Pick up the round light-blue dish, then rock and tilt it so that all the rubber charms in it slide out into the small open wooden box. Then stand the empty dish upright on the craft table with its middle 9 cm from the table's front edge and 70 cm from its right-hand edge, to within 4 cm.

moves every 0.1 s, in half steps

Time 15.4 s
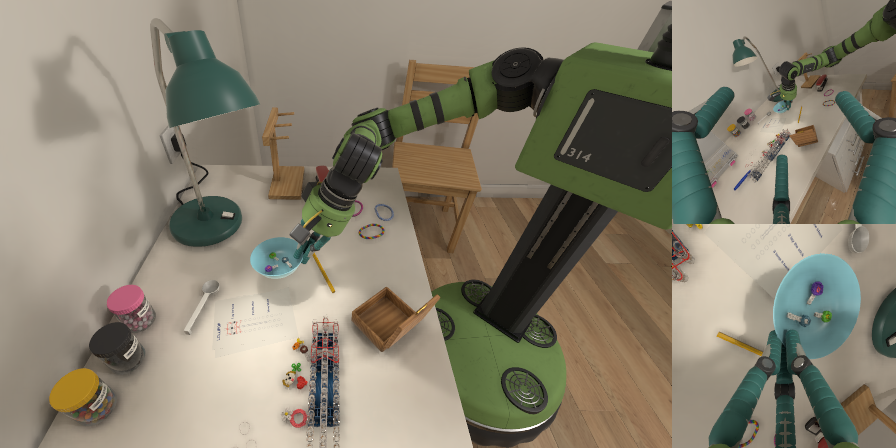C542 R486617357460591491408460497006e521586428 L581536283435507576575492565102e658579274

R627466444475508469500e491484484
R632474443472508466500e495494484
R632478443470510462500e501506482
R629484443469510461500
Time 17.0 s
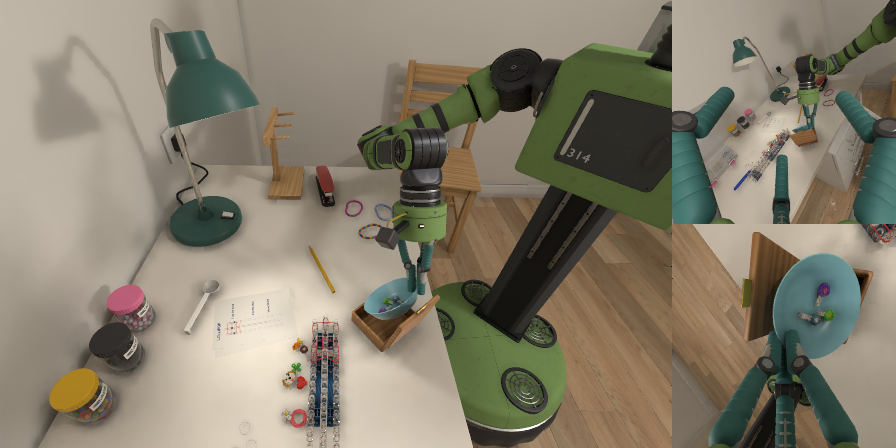C542 R535612335507588453403516515006e525595422 L581536282435507576575492565102e658579274

R500498497474508467500
R499494498470504465500
R498492497467502465500
R498490497468500466500
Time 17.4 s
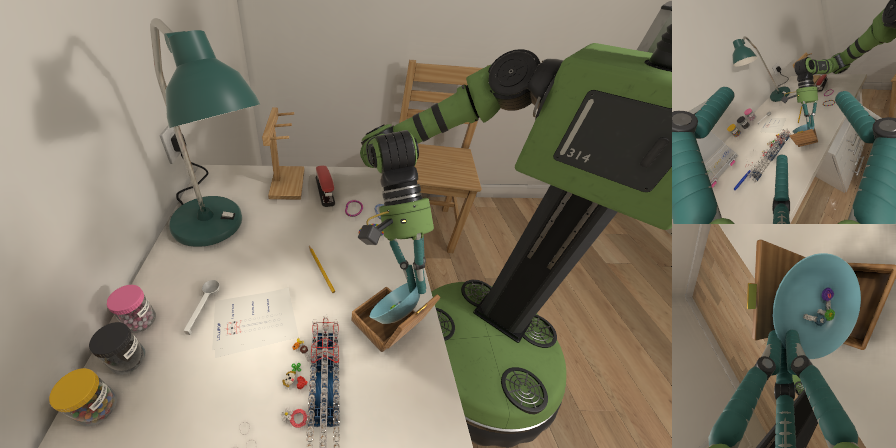C542 R535611335523575438409538513006e529598431 L581536283435507576575492565102e658579274

R498488497468500466500e530528538
R496486498469500468500e531528529
R494488499472502471500
R493490500478502477500
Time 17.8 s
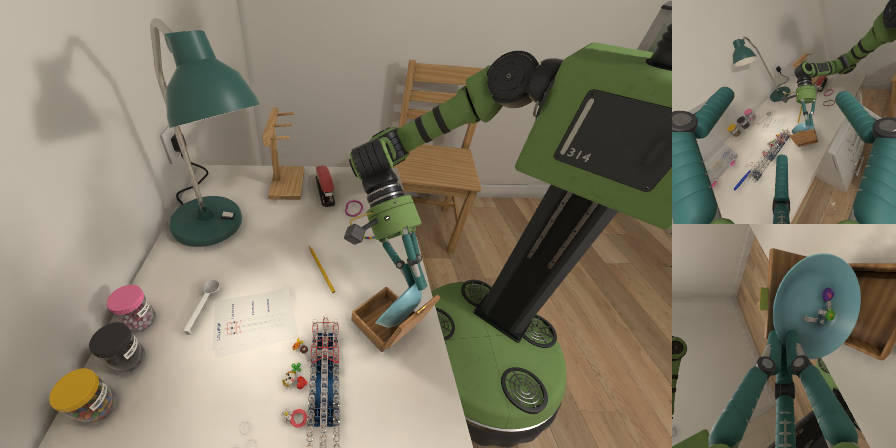C542 R534609334535558426417556505006e534603437 L581536283435507576575492565102e658579274

R498498501492500493500
R502504499510500510500
R506508498519500519500
R504506499517500517500
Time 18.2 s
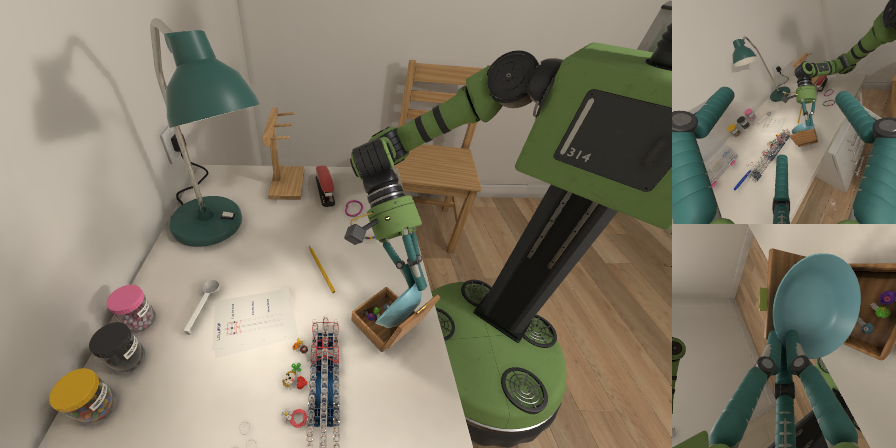C542 R534610334533562429415552507006e533602437 L581536283435507576575492565102e658579274

R500500500501500502500
R497494502485500486500
R492490503475500473500
R491490504469500468500
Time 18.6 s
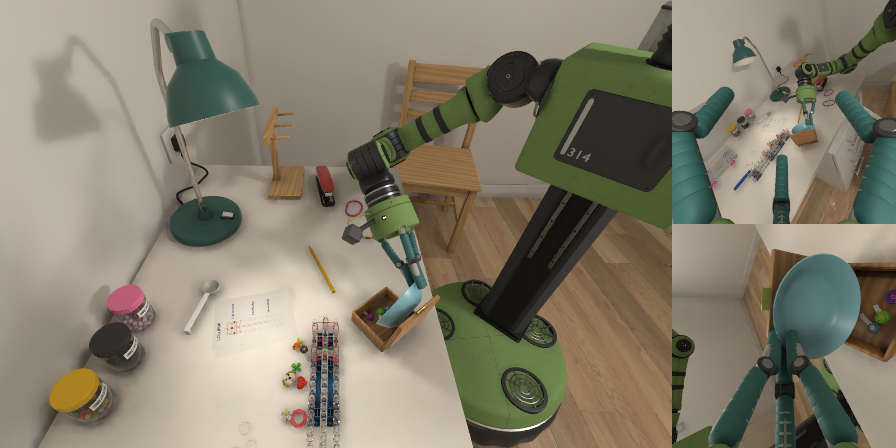C542 R534609335537554425419559503006e534603438 L581536283435507576575492565102e658579274

R488492507469500468500
R485496511469500468500
R482496513470500470500
R482498516472500471500
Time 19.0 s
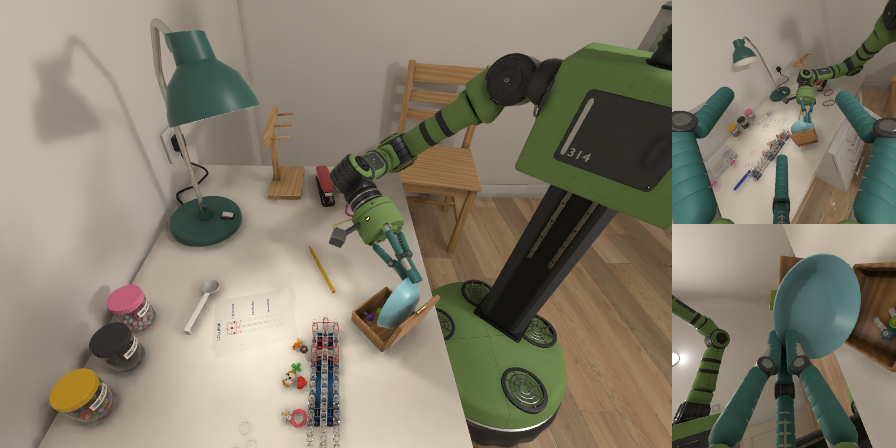C542 R531608336545532417432572491006e540608441 L581536283435507576575492565102e658579274

R482500516473500473500
R482502516475500473500
R485504513478500477500
R487504512484502482500
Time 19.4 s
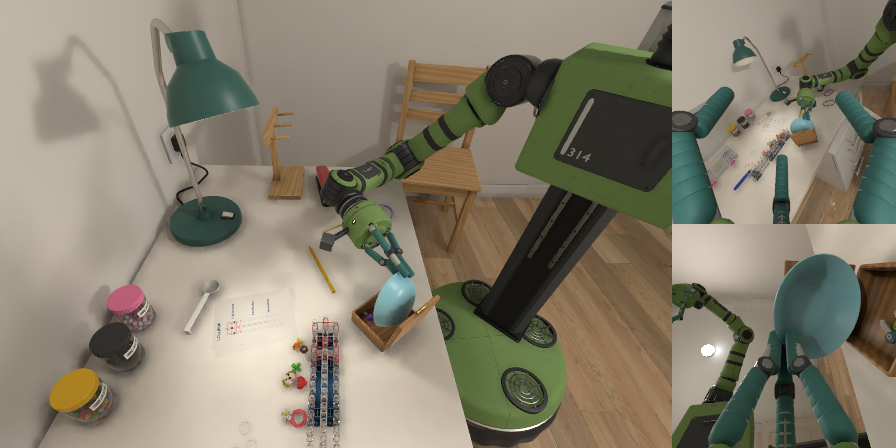C542 R528608339549513414443580480006e546613440 L581536283435507576575492565102e658579274

R493502508489502488500
hold
hold
hold
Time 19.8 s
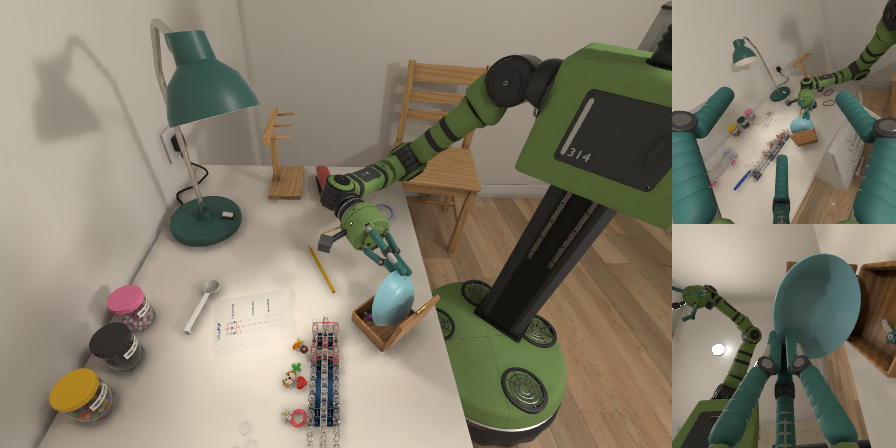C542 R528608340548508413446581477006e548615440 L581536283435507576575492565102e658579274

R502478499505496511500
R505456496513494521500
R510428493516492533500
R513416491520492537500e435444496
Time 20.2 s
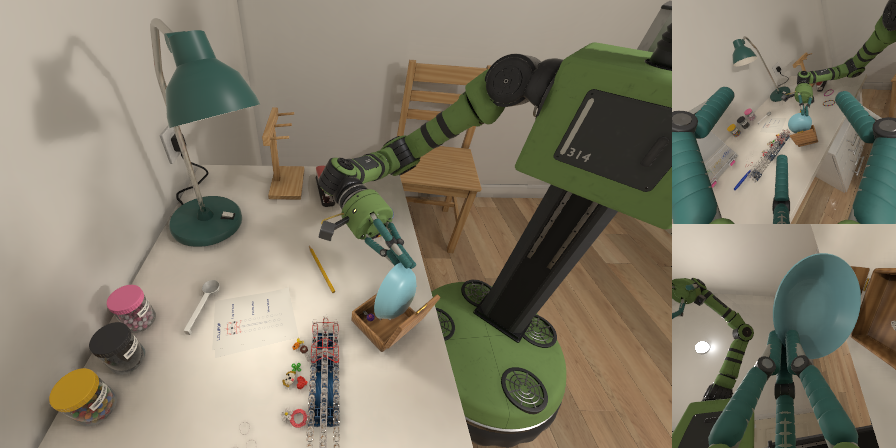C542 R529601339550520415437575481006e542610440 L581536283435507576575492565102e658579274

R513410488521492542500e429436485
R512410486522490543500e426428470
R511410482522490543500e426422457
R512410479524490542500e431418444
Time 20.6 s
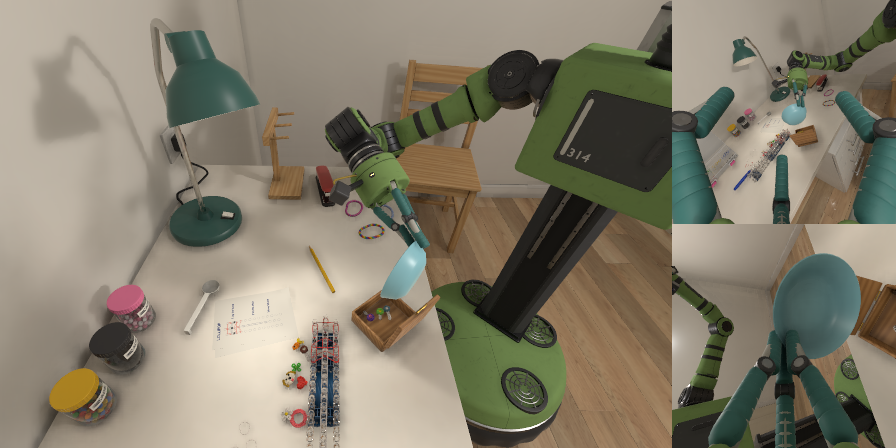C542 R531587337547540421423561485006e530599436 L581536283435507576575492565102e658579274

R513414471524492542500
R514420462522492543500
R518432447521490542500
R520450433521490542500
